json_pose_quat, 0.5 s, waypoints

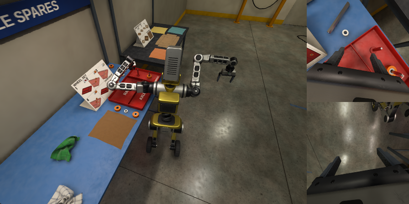R 245 -512 142, 0 0 -100, 0 100 0, 110. L 307 437 136, 47 25 -85, 48 -88 1, 79. Base. Camera -909 14 1005, 67 9 -74, 14 -99 0
{"right": {"position": [0.245, -0.512, 0.142], "rotation": [0.001, -0.001, 1.000, -0.001], "gripper": 0.110}, "left": {"position": [0.307, 0.437, 0.136], "rotation": [0.065, -0.932, -0.237, -0.266], "gripper": 0.079}, "base": [0.000, 0.000, 0.000]}

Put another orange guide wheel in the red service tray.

{"right": {"position": [0.246, -0.512, 0.142], "rotation": [0.000, -0.001, 1.000, -0.001]}, "left": {"position": [0.307, 0.437, 0.135], "rotation": [0.065, -0.932, -0.237, -0.265]}, "base": [0.102, 0.000, -0.001]}
